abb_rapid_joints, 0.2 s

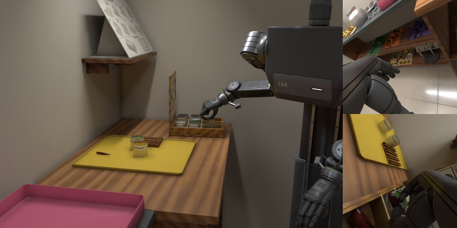R joints -61 -4 78 96 108 -49 -92, -73 -588 80, 10 -39 -92, 93 -29 23, 4, tips 15 26 91, 15 48 92, 5 38 54, -8 35 49, -19 35 44. L joints -7 54 -58 135 -16 -67 68, 266 150 4, 0 0 -100, -98 18 0, 81, tips 13 10 103, 18 -89 104, 3 -90 105, -11 -90 102, -24 -88 86. Torso joints 832. Base. Camera 1141 583 521, -63 -74 -24, -76 65 0
T_ROB_R: MoveAbsJ [-60.9,-4.1,77.9,95.8,108.3,-48.8,-92.5], vmax, fine, tool0;
T_ROB_R: g_MoveTo 4.2;
T_ROB_R: Set_thumb [15.0,26.2,90.8];
T_ROB_R: Set_index [15.4,48.3,91.7];
T_ROB_R: Set_middle [5.4,37.6,54.5];
T_ROB_R: Set_ring [-8.5,35.4,48.6];
T_ROB_R: Set_little [-18.6,34.7,44.4];
T_ROB_L: MoveAbsJ [-6.8,53.5,-58.5,134.9,-15.7,-66.7,67.7], vmax, fine, tool0;
T_ROB_L: g_MoveTo 80.6;
T_ROB_L: Set_thumb [12.6,10.3,103.3];
T_ROB_L: Set_index [17.7,-89.0,104.3];
T_ROB_L: Set_middle [3.3,-89.5,105.3];
T_ROB_L: Set_ring [-10.6,-90.1,102.1];
T_ROB_L: Set_little [-23.7,-87.9,85.7];
Set_torso [831.9];
Set_base [0.0,0.0,0.0];

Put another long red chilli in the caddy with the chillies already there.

T_ROB_R: MoveAbsJ [-61.8,-4.6,76.2,92.9,112.5,-47.9,-97.5], vmax, fine, tool0;
T_ROB_R: g_MoveTo 0.0;
T_ROB_R: Set_thumb [15.0,30.2,88.8];
T_ROB_R: Set_index [15.4,46.3,90.8];
T_ROB_R: Set_middle [5.5,37.7,55.5];
T_ROB_R: Set_ring [-8.5,35.6,49.1];
T_ROB_R: Set_little [-18.3,34.8,44.4];
Set_base [0.0,0.1,0.0];
